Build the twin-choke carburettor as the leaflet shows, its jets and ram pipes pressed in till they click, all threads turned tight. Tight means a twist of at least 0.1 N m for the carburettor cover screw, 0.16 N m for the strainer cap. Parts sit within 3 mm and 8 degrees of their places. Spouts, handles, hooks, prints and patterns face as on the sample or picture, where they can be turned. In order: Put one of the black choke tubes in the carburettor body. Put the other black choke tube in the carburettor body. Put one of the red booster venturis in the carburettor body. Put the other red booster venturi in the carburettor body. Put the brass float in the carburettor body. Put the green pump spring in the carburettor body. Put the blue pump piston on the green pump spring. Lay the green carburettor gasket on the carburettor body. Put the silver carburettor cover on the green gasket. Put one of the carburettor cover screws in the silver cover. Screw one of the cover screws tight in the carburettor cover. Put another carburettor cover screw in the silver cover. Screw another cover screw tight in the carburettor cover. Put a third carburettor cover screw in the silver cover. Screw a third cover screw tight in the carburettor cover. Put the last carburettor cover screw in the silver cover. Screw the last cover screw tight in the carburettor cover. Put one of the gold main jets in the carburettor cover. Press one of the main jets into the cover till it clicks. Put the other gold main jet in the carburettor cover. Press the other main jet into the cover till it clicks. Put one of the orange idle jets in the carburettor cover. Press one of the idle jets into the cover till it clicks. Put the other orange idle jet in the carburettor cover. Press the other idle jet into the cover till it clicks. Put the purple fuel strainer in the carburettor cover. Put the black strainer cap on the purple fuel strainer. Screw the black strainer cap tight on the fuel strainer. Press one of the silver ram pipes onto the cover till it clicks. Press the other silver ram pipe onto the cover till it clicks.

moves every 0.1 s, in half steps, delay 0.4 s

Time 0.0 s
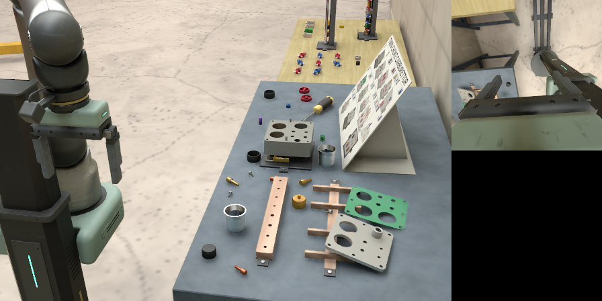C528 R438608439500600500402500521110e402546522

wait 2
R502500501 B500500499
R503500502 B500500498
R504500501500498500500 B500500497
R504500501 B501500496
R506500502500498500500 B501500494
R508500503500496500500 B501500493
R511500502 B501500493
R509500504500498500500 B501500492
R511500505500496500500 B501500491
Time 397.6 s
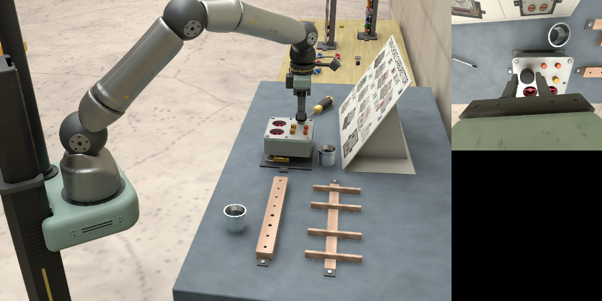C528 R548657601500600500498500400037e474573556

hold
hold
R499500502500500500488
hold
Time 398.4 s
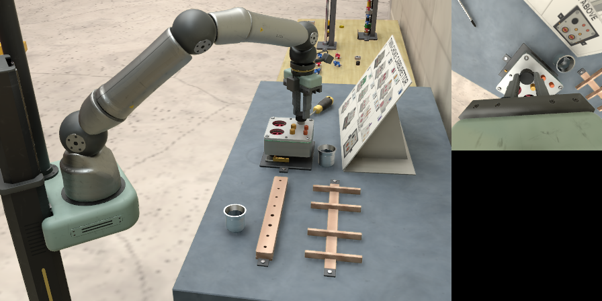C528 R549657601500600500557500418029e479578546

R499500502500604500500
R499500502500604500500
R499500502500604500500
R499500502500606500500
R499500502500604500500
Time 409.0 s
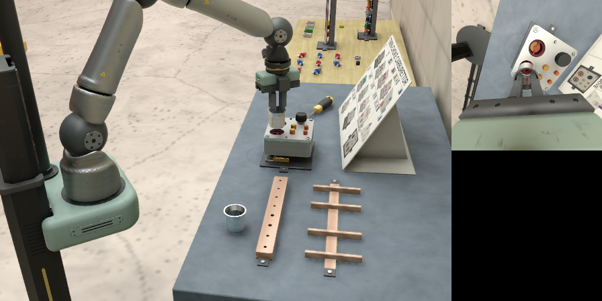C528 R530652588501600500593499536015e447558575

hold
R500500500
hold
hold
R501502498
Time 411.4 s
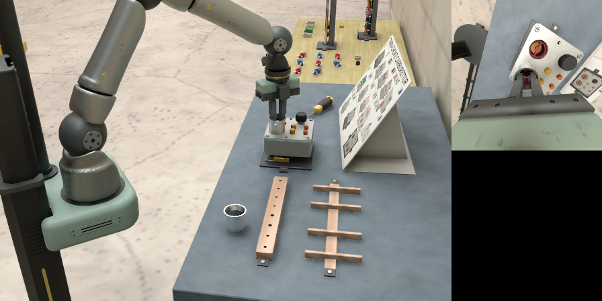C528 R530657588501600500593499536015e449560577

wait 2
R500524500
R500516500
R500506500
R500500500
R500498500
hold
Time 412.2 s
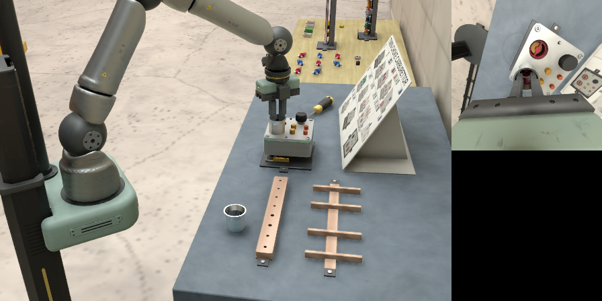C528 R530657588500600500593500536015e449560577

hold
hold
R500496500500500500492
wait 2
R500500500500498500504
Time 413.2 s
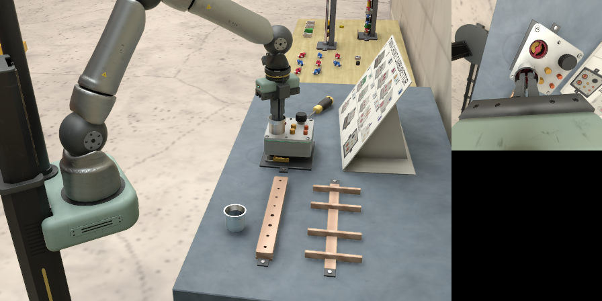C528 R530656588500600500593500536004e449559576

hold
R500486500
R500466500
R500438500500494500500
R497424493500488500500
R488442465500482500500
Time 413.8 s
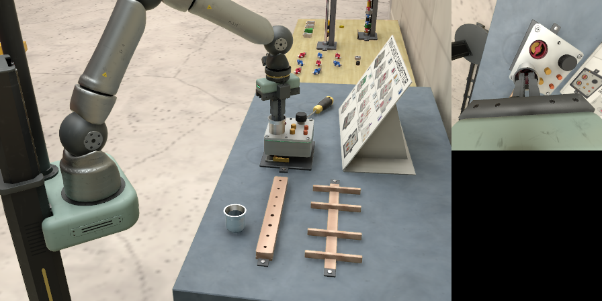C528 R530656588500600500593500537007e449560576

R476474433500474500500
R469504414500474500500
R466524407500476500500
R466532404499476502500
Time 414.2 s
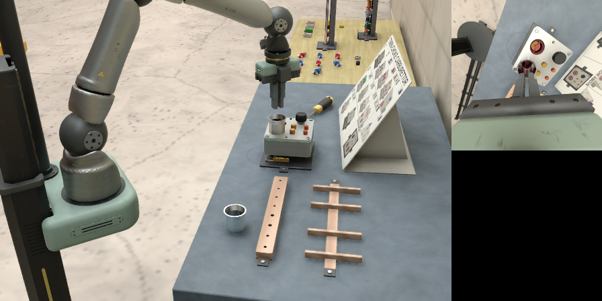C528 R530642586501600500590500543007e445557574

R466534404499476502500
R466534404500478500500
R466532404500478500500
R465532402500476500500
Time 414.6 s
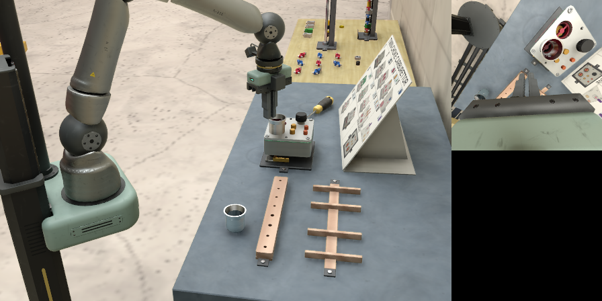C528 R523644567500600500580500559007e439552564

R466532404500476500500
R466532404499476502500
R466532404499478502500
R466532404500478500500
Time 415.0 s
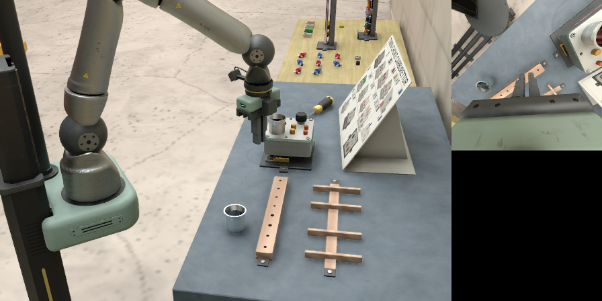C528 R515651546500600500569500573007e436550557

R466532404498476499500
R469530411498478499500
R472530423500482500500
R482528452500488500500
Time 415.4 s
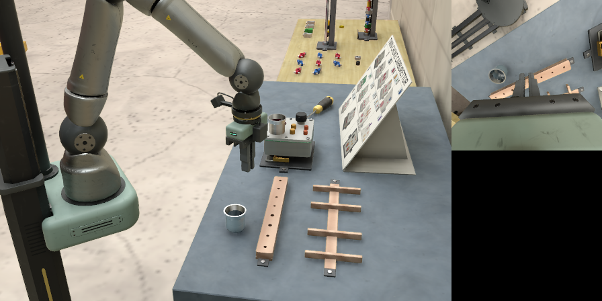C528 R507659525500600500555500584007e436549551

R493526478499494502500
R499516494
hold
hold
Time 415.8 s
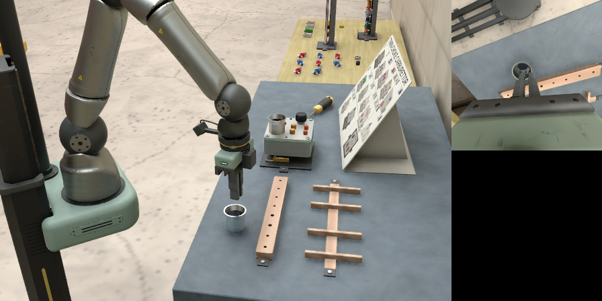C528 R500666507500600501542499591007e439551546

hold
R500512500
R500524500
R500526500
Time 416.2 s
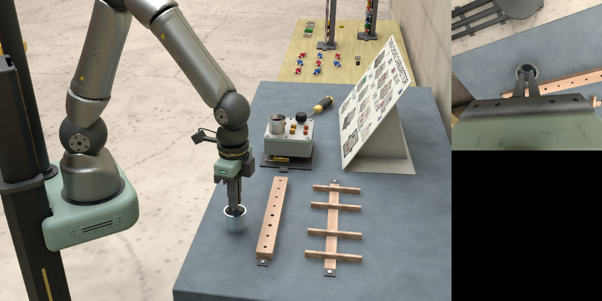C528 R499668505500600500540500592007e442552545

R500522500
R500522500
R500522500
R500514500
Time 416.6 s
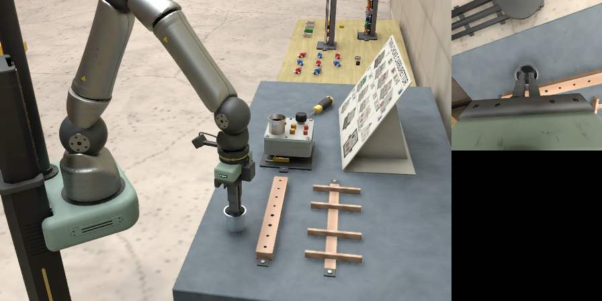C528 R499672505500600500540500592007e444552545

R500508500500500500516
R500504500
R500502500
hold
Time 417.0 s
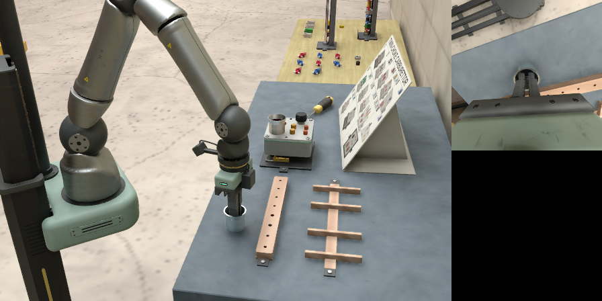C528 R499676505500600500540500592007e447554544

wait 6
R500488500
R502468501
R503440507
R505424518
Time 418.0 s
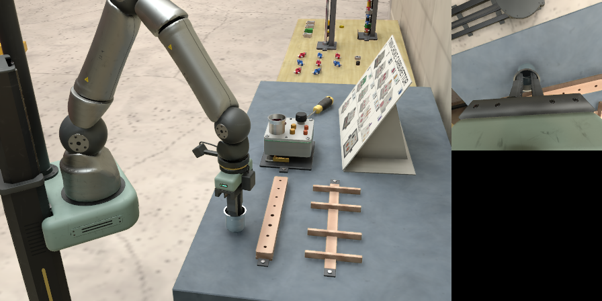C528 R499677505500600500540500592015e448554544

R515434549
R528454580
R531466596
R531468596
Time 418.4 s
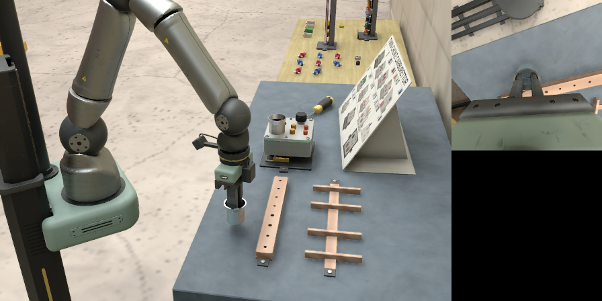C528 R499672506500600500540500592015e443552545

R533470597
R535472598
R532472599
R531472596
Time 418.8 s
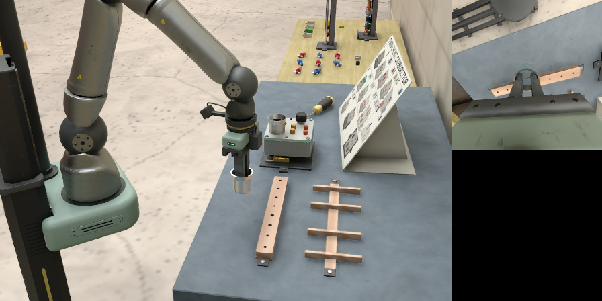C528 R505658521500600500540500592015e435549549

R533470597
R533470597
R531470596
R531472596
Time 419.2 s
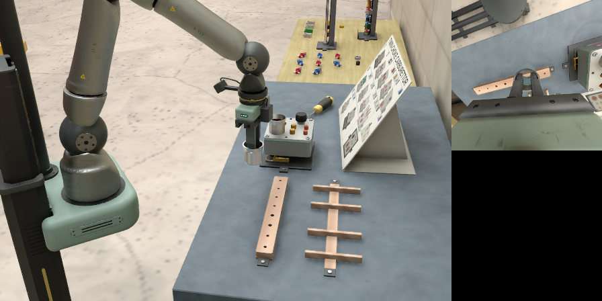C528 R512651543500600500540500592016e434549554

R533472597
R533472597
R533470597e523520545
R531474596
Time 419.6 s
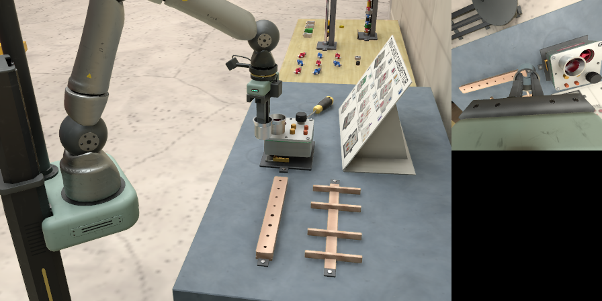C528 R519646562499600500540501592016e437551560

R529498590
R526528576
R516560545
R506578516
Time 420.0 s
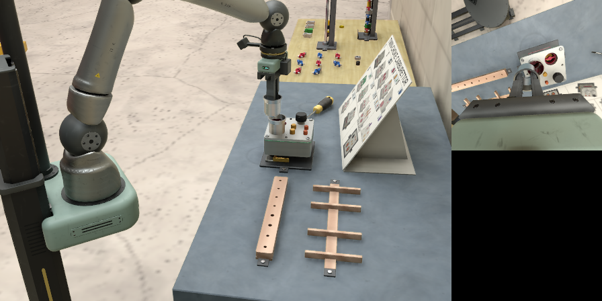C528 R528638586499600500540500592016e443554568

R501566498
R499542497
R498518499
hold
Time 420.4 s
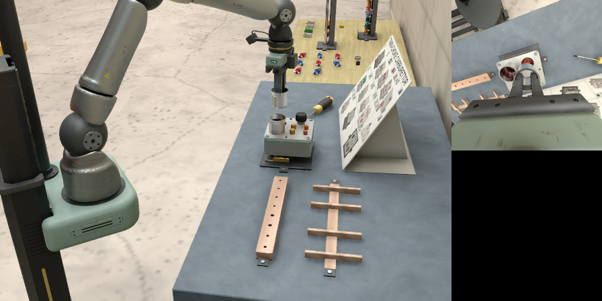C528 R533644602499600500540501592016e450560577

hold
R500500500
hold
hold
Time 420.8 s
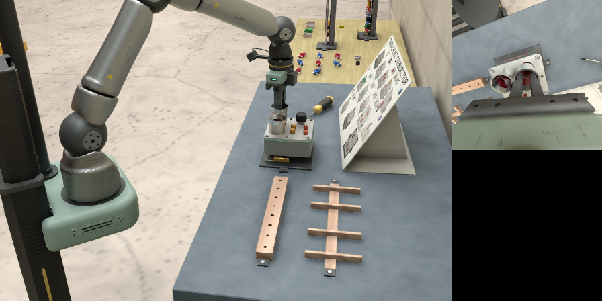C528 R533654602500600500540500592016e452562578

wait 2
R499502502
R499506502
R500508500
R500508500
R500508500
hold
R500502500
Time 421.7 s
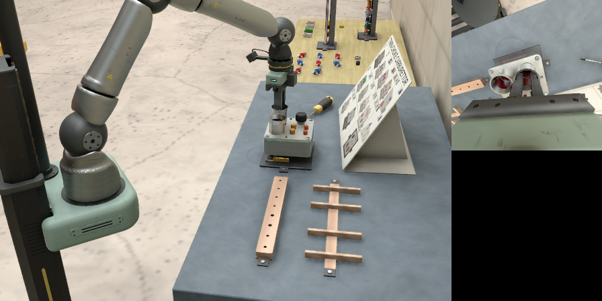C528 R533655602500600500540500592016e452562578

hold
hold
hold
R500504500
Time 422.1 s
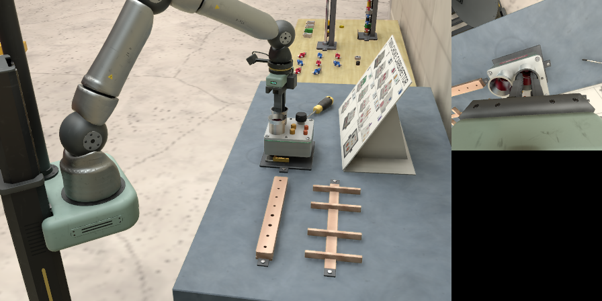C528 R533656602499600500540500592016e453563579

R500508500
R500514500
R500518500
R500522500
R500526500
R500530500
R500534500
R500534500
hold
R503502502
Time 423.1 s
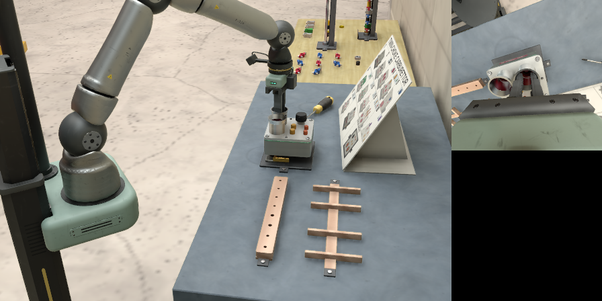C528 R533656602500600500540500592016e453563579

hold
hold
hold
hold
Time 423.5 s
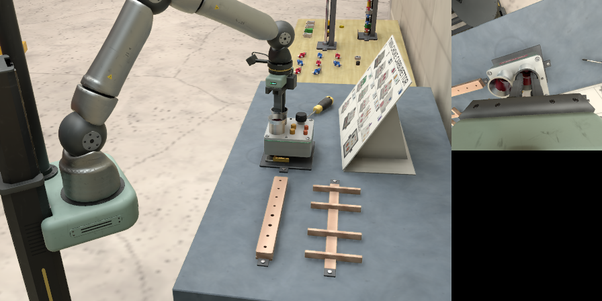C528 R533657602500600500540500592016e453563579

R502502501
hold
R502500501
hold
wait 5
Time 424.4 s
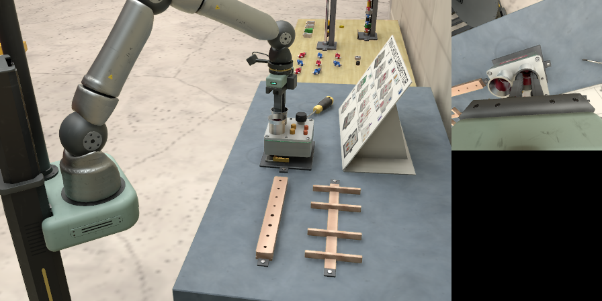C528 R533657602499600500540500592016e453563579

R502498501500500500492
hold
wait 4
R500486500
R500470500500498500500
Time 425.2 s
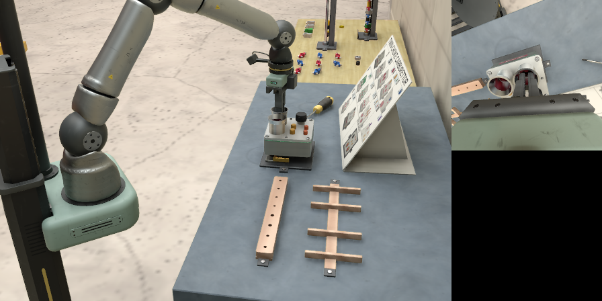C528 R533656602499600500540500592006e453563579

R500454500501492498500
R500446500500482500500
R499448494500472500500
R499456487500466500540
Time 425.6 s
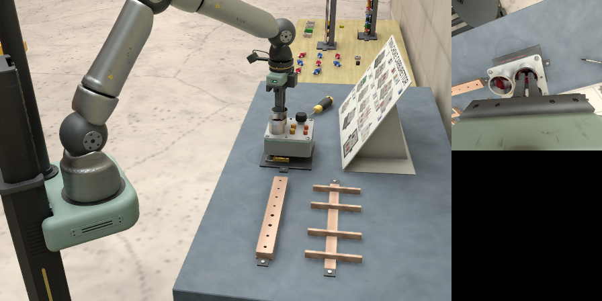C528 R533654602499600500540500592006e453563579

R499462480500466500540
R501464477500464500540
R501464474500464500535
R498464474500464500500
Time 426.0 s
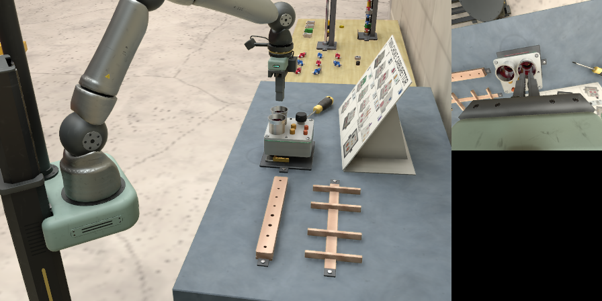C528 R533643601500600500524500597006e450560576

R497464476500464500500
R500466476500466500500
R501472481500474500500
R501480488500482500500
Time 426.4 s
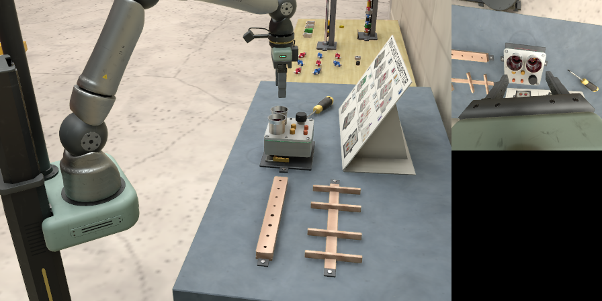C528 R533635596500600500497500600080e448558571

R501492496500490500500
R499498497
hold
hold
